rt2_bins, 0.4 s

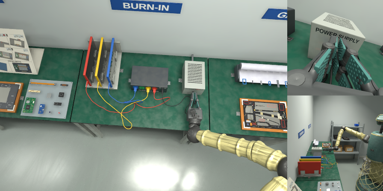R 759 -612 69, 88 -46 -13, -46 -89 0, 5. Base. Camera 468 -171 1306, 31 -13 -94, -39 -92 0

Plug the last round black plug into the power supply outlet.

0 136 124 129 124 124 128 254 128 128 128
